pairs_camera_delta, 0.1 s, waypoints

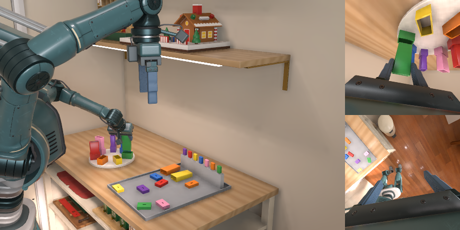R -59 -54 876, 1 96 28, 24 27 -93, 110. L -230 110 1780, 13 48 87, -98 -5 17, 45. Base. Camera 737, -1 -96 -28

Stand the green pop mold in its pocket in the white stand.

R: position x=+0 y=+1 z=+0 | L: position x=+1 y=+15 z=+3 rotation rx=+0.0 ry=+0.0 rz=-0.1 grip=-4 | base forward=+0 left=+0 turn_left=+0.0
